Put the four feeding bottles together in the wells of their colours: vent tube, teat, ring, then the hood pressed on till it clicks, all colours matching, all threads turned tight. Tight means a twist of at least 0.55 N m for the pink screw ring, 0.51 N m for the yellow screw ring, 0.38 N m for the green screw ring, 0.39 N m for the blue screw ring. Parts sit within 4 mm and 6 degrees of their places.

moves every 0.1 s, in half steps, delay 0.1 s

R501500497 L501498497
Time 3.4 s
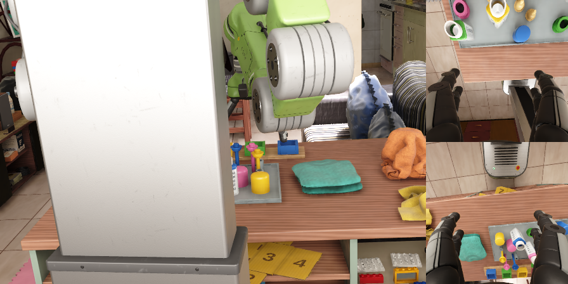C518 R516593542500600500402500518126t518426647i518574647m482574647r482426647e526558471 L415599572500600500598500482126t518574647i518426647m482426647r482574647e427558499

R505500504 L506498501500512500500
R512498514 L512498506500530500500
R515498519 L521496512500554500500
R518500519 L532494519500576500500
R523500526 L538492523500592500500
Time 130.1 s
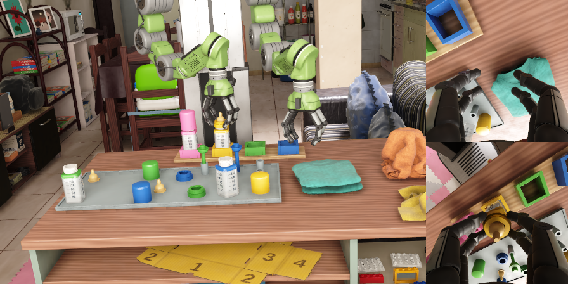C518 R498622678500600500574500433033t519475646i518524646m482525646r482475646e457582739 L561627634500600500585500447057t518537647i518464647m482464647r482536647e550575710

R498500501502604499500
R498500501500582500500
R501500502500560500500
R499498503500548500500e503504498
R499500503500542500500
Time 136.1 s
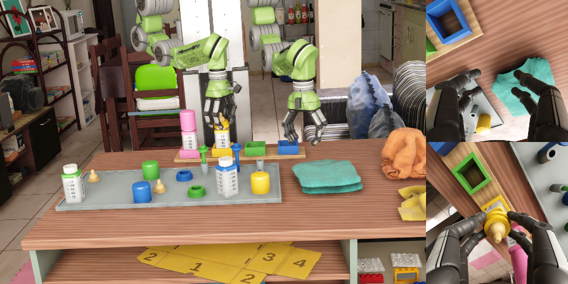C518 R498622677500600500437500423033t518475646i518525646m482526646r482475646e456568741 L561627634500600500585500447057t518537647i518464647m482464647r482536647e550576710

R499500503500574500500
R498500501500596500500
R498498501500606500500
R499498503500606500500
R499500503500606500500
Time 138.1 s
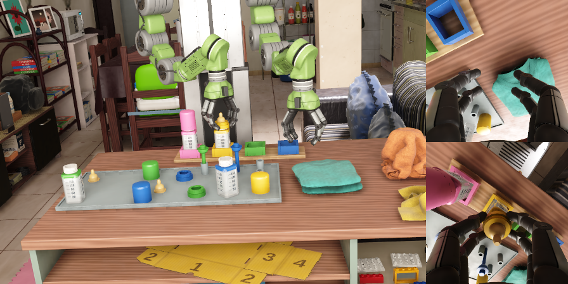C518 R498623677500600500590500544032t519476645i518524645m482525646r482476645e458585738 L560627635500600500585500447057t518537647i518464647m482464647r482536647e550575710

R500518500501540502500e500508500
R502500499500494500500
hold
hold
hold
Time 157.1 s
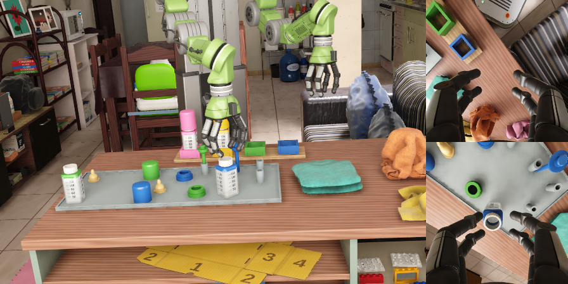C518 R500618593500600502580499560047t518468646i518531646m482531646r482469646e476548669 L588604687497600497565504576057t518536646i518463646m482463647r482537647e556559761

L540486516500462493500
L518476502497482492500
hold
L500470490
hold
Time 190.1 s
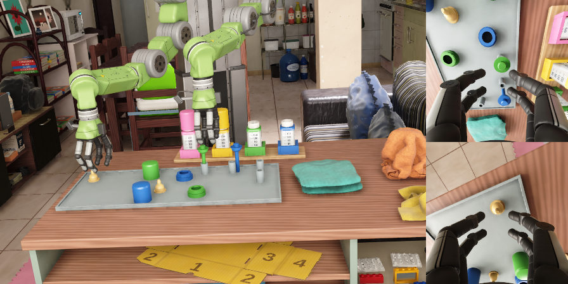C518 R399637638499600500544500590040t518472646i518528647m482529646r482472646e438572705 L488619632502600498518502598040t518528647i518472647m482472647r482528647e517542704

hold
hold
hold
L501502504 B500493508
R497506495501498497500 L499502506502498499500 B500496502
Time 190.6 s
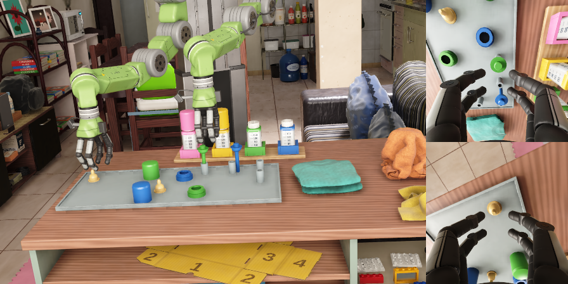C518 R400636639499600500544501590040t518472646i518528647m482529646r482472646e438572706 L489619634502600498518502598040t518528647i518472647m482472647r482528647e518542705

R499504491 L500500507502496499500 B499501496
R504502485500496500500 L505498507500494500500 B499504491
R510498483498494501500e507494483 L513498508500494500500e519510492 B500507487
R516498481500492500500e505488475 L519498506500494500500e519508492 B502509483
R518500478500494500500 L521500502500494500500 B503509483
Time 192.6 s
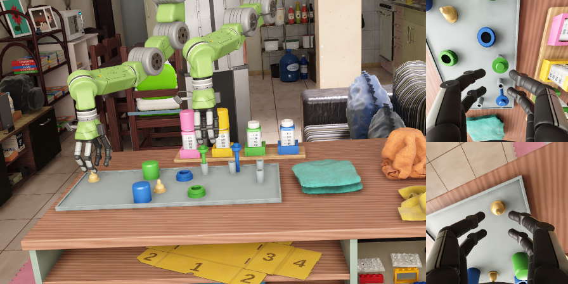C518 R399637638501600500543500590040t518472646i518528647m482529646r482472646e439569704 L488620633502600498517502599040t518528647i518472647m482472647r482528647e522543703

hold
hold
L498498508502506503500
L496500512503510505500
L500506510502508503500
L502512506
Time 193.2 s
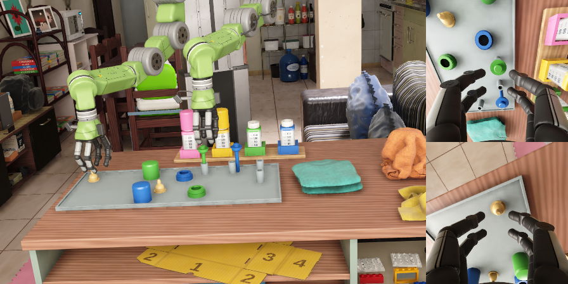C518 R399637638501600500543500590040t518472646i518528647m482529646r482472646e439569704 L487620634500600499521500598040t518528647i518472647m482472647r482528647e522544703

L502510506
hold
L502498503
hold
hold
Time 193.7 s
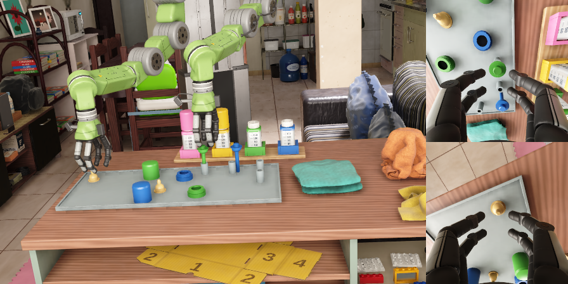C518 R399637638501600500543500590040t518472646i518528647m482529646r482472646e439569704 L487622634500600500522500598040t518528647i518472647m482472647r482528647e522544703

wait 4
L505498507
hold
L503496505
hold
hold
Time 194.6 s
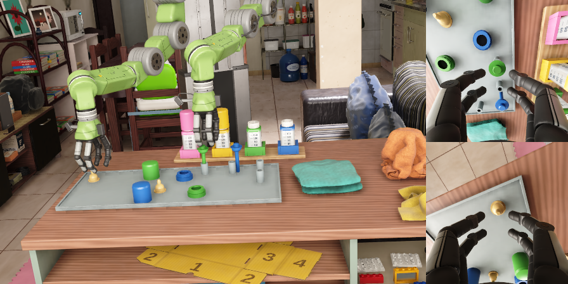C518 R399637638501600500543500590040t518472646i518528647m482529646r482472646e439569704 L487622635500600500522500598040t518528647i518472647m482472647r482528647e522545703

L502506503t500497500i500503500m500503500r500497500
L502514503t500495500i500506500m500505500r500495500
L502514503t500495500m500505500r500495500
L501512504t500495500i500506500m500505500r500495500
L502508506t500495500i500506500m500505500r500495500
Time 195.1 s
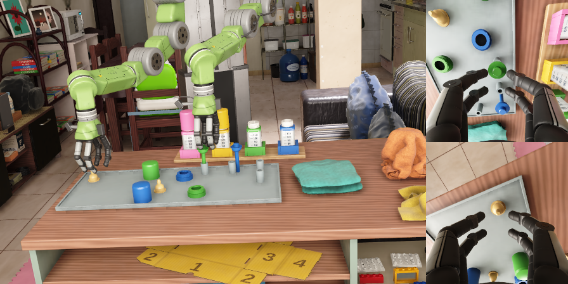C518 R399637638501600500543500590040t518472646i518528647m482529646r482472646e439569704 L487625634500600500522500598030t518523647i518477647m482477647r482523647e522545702

L502502503t500495500i500506500m500505500r500495500
L502500503t500495500i500506500m500505500r500495500
Lt500495500i500506500m500505500r500495500
Lt500495500i500501500m500505500r500495500
Lt500500499m500505500r500495500
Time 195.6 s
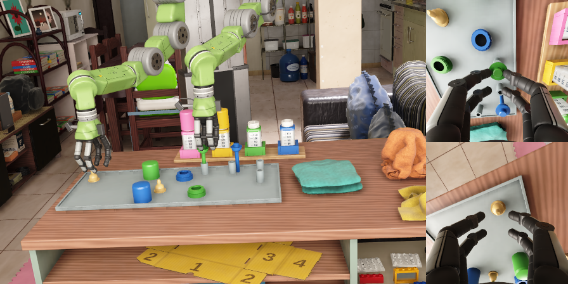C518 R399637638501600500543500590040t518472646i518528647m482529646r482472646e439569704 L487626634500600500522500598019t518518647i518483648m482484647r482516647e522544702

Lt500500499m500505500r500495500
Lm500505500r500495500
Lm500506500r500495500
Lm500506500r500495500
Lm500506500r500494500
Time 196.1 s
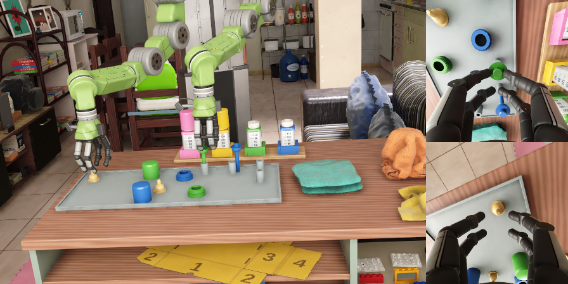C518 R399637638501600500543500590040t518472646i518528647m482529646r482472646e439569704 L487626634500600500522500598019t518518647i518482647m482491647r482509647e522545702

Lt500498499i500505498m500503498r500497498
Lt500494498i500510497m500507496r500493496
Lt500491497i500514495m500511494r500489494
Lt500490496i500515494m500512494r500488494
hold
L502496506
L502490506r500489495
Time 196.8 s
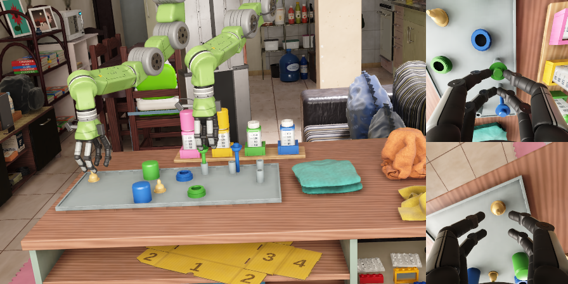C518 R399637638501600500543500590040t518472646i518528647m482529646r482472646e439569704 L487626634500600500522500598019t518518646i518483647m482495646r482506646e522545702

L503472505
L503450505500502500500
L508424512500508500500
L515406519500520500500
L540422540502542499500
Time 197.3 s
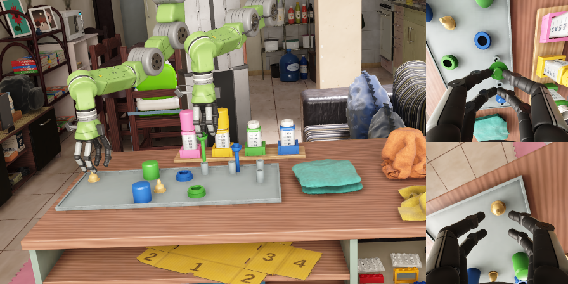C518 R399637637501600500543500590040t518472646i518528647m482529646r482472646e439569704 L488613635500600499526501596017t518516646i518483647m482495646r482506646e523544704

L566446564502564499500e543542555
Re498500497 L581462575503580501500e551550567
L583466579502586499500
L585470580502588499500
L583472579503590498500
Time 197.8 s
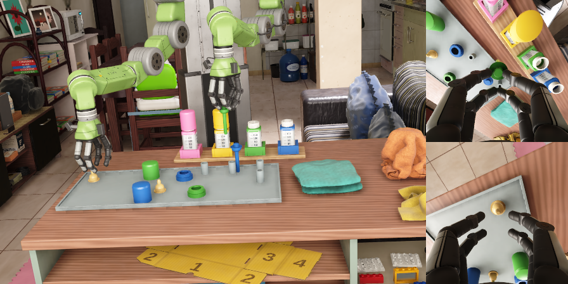C518 R399637638501600500543500590040t518472646i518528647m482529646r482472646e439569704 L506600652499600498580502560017t518516646i518483647m482495646r482506646e535553721

L578476575503586498500
L571484568503576498500
L551496550503556498500
L530506530503534498500
L515508514502516499500
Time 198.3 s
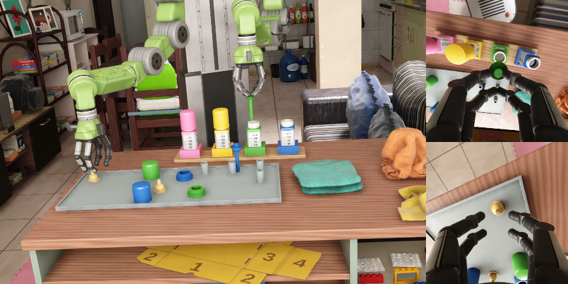C518 R399637638501600500543500590040t518472646i518528647m482529646r482472646e439569703 L524596669500600499600500499017t518516646i518483647m482495646r482506646e546558738

hold
L502500503502500499500
hold
hold
hold
hold
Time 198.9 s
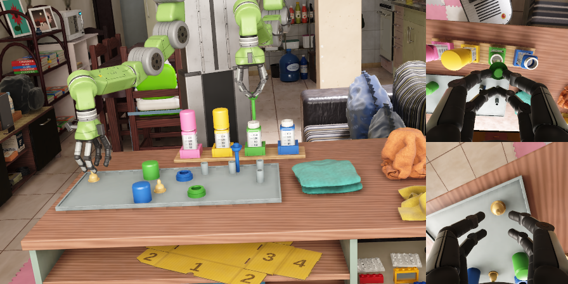C518 R399637638501600500543500590040t518472646i518528647m482529646r482472646e439569703 L525597670500600500600500495017t518516646i518483647m482495646r482506646e547559739

hold
L501500502
hold
L499514503
Re499502498 L498534504e501508509
L496556505
L498570504
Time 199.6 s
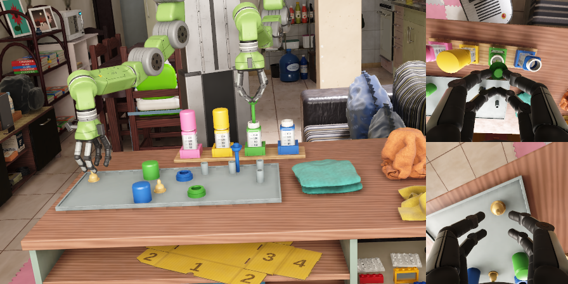C518 R399637638501600500543500590040t518472646i518528647m482529646r482472646e439569703 L524602670500600500600500495017t518516646i518483647m482495646r482506646e547560740

L499568503
L501556502
L502538503
L502524503
L501512504
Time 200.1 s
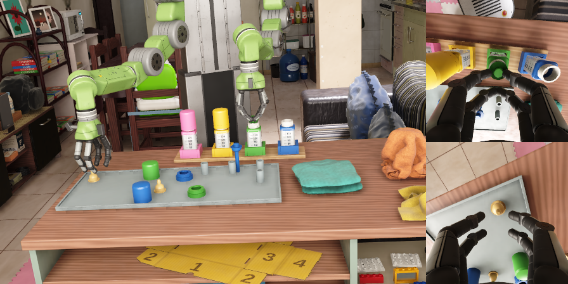C518 R399637638501600500543500590040t518472646i518528647m482529646r482472646e439570703 L524617670500600500600500495017t518516646i518483647m482495646r482506646e547568742

hold
L501498502
hold
hold
hold
hold
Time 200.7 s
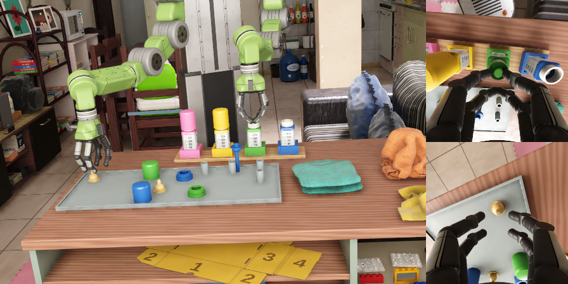C518 R399637638501600500543500590040t518472646i518528647m482529646r482472646e439570703 L524618670500600500600500495017t518516646i518483647m482495646r482506646e547569742

L501500502
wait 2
R502506503t500501500i500498500r500501500 L501498502t500493498i500513496m500509496r500491496
R505516507t500504500i500495500m500496500r500504500 Lt500497499i500505498m500504498r500496498
R503518505 L501498502500498500500t500501500i500499500m500499500r500501500
R502514503499500503500t500504500i500495500r500504500 L499496503m500499500r500501500
R502508503t500504500i500495500m500496500r500504500 L499494503t500502500i500498500m500498500r500502500
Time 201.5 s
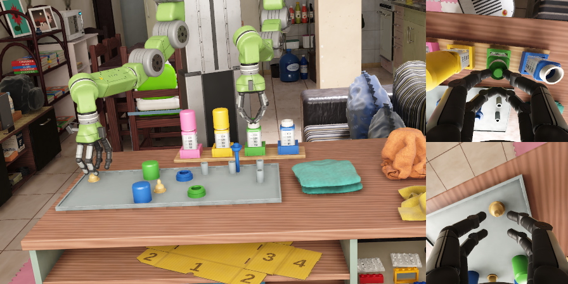C518 R399640638501600500543500590034t518475646i518525647m482526646r482475646e439571704 L524618669500600500600500496018t518517646i518483647m482494646r482507646e547569742

R501504504t500504500i500495500r500504500 L504490502t500504500i500496500m500497500r500503500
Rt500504500i500495500m500496500r500504500 L514476500498502501500t500507500i500494500m500491500r500509500
R501500502t500504500i500495500m500496500r500504500 L532468493498506501500t500508501i500493500m500484501r500515501
Rt500504500i500495500r500504500 L570482478500512500500t500505501i500496500r500514501
Rt500504500i500495500m500497500r500504500 L608500467502518499500t500501501i500498500
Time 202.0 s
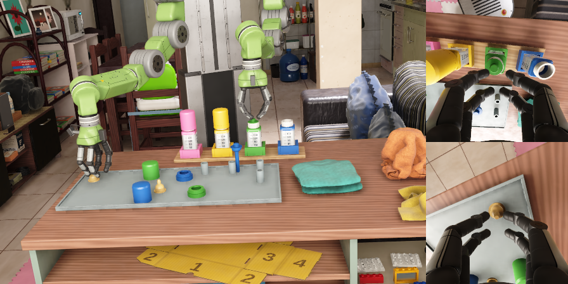C518 R399642638500600500543500590021t518481646i518518647m482521646r482480646e439571704 L527613668500600500600500494030t518524646i518478647m482485646r482515646e548567741

Rt500504500i500495500m500497500r500504500 L622510462500522500500t500499500m500496500
Rt500504500i500495500m500497500r500504500 L622512462500524500500m500498500e536512468
Rt500504500i500495500m500497500r500504500e499496498 L620512463500522500500e536512461
Rt500504500i500495500m500497501r500504500 L616516464499522498500
Rt500499500i500500499m500497500r500504500 L602532468499520498500
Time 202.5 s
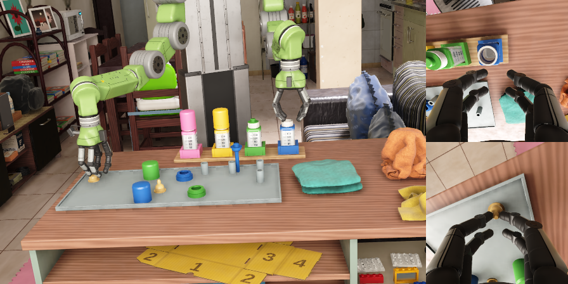C518 R399642638499600500543500590009t518487646i518512647m482517646r482486646e439572704 L558616658499600501597501475033t518524647i518476647m482476647r482524647e557569733

Ri500500499m500496500r500504500 L581550476499516498500
Rm500495500r500504500 L549548486
Rr500504500 L519536496
Rm500496500r500505500 L504518502
R502494503m500495500r500505500
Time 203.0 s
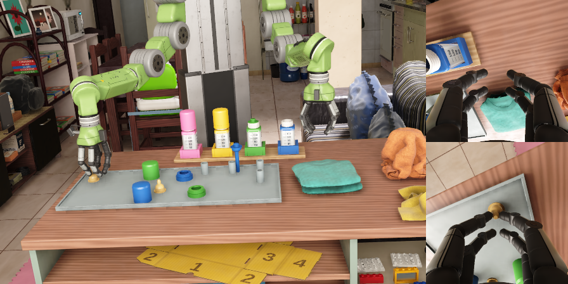C518 R399642638499600500543500590010t518485646i518512647m482512646r482491646e439571704 L575626652499600501593501464033t518524647i518476647m482476647r482524647e563572727

R512476504m500495500 L499500503497502499500
R528456505500502500500m500495500 L501500502
R561442507500504500500t500502500i500497499m500497499r500503499
R594442510500506500500t500506498i500491497m500492496r500509496
R616450513500508500500t500510496i500486494m500487493r500515492
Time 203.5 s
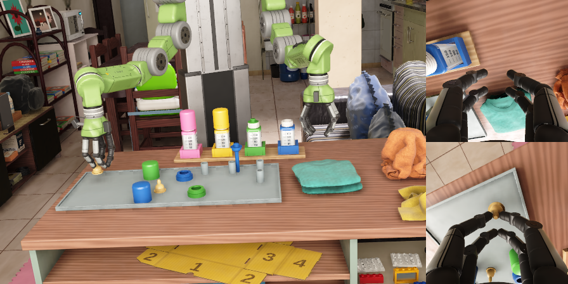C518 R406634639499600500544501590010t518486646i518512646m482508647r482494647e443570707 L575627652500600500593500463033t518524647i518476647m482476647r482524647e563573728

R622460515502508499500t500510496i500485494m500485493r500516492
R625466518501508497500t500510496
R623468520501508497500i500486494m500486493
R622470522502508499500
R624470524502508499500
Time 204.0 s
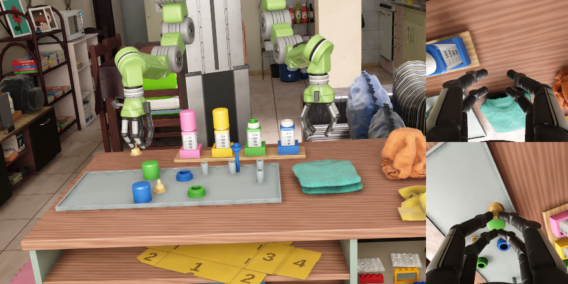C518 R438623642499600499551501586006t518487646i518509646m482507646r482496646e456571717 L575627652500600500593500463033t518524647i518476647m482476647r482524647e563573728

R624468528501508497500
R623468530501508497500
R622470532502508499500
R623470534502508499500
R622468535501508497500
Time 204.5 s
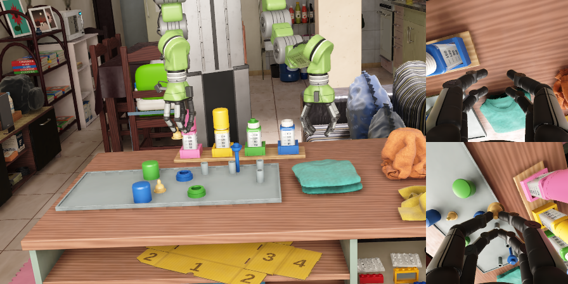C518 R471615649499600499557501582006t518487646i518509646m482507646r482496646e463570724 L575627652500600500593500463033t518524647i518476647m482476647r482524647e563573728

R618470537501508497500
R618470540502508499500e525480497 Le501502497
R620468544502508499500e528472495 Le501504497
R619470546501508497500e535480491
R618476547501508497500e538490488
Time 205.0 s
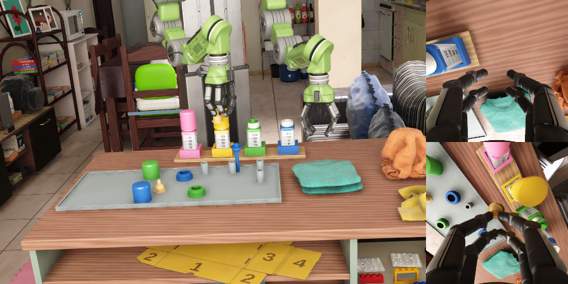C518 R503606658499600499563501578006t518487646i518509646m482507646r482496646e470566724 L575627652500600500593500463033t518524647i518476647m482476647r482524647e563573727

R609490546501508497500e540492487
R596506541501508497500e536496492
R561520528e524502496
R527526515e509508499
R509518506
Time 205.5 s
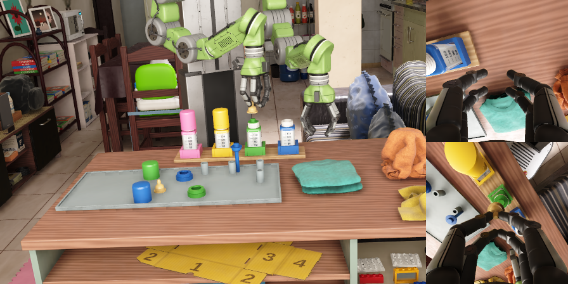C518 R529606668499600500568501573006t518487646i518509646m482507646r482496646e479564723 L576627652500600500593500463033t518524647i518476647m482476647r482524647e563573727

hold
hold
hold
hold
hold
hold
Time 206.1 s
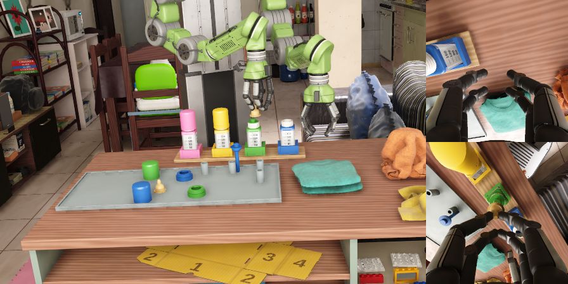C518 R530608669500600500568500573006t518487646i518509646m482507646r482496646e479566723 L576627652500600500593500463033t518524647i518476647m482476647r482524647e563574727

R497496502 L497498502
hold
R499498503
hold
hold
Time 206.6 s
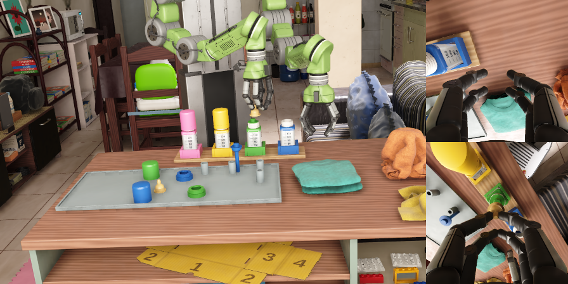C518 R530608669500600500568500573006t518487646i518509646m482507646r482496646e478565723 L575627652500600500593500463033t518524647i518476647m482476647r482524647e563574728

R494508512
R489516522
R491518518 L498498501
R496514508
R498514501
